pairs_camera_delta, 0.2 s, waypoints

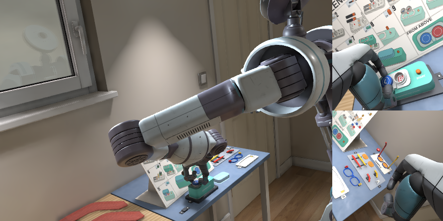R 509 14 1778, 14 96 25, -96 6 28, 2, tips 24 42 133, 27 75 135, 9 54 93. L 134 331 1389, 11 96 24, 82 5 -56, 11, tips 27 -36 133, 26 -82 135, 9 -54 83. Base. Camera 740, -14 -96 -24

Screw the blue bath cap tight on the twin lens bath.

R: position x=+0 y=+0 z=+0 grip=+1 thumb thumb_x=+0 thumb_y=+0 thumb_z=+0 index index_x=+0 index_y=+0 index_z=+0 middle middle_x=+0 middle_y=+0 middle_z=+0 | L: position x=+0 y=+0 z=+0 rotation rx=+1.3 ry=+11.6 rz=+2.6 grip=-11 thumb thumb_x=-1 thumb_y=-14 thumb_z=-6 index index_x=+2 index_y=+15 index_z=-7 middle middle_x=+0 middle_y=+0 middle_z=-3 | base forward=+0 left=+0 turn_left=+0.0
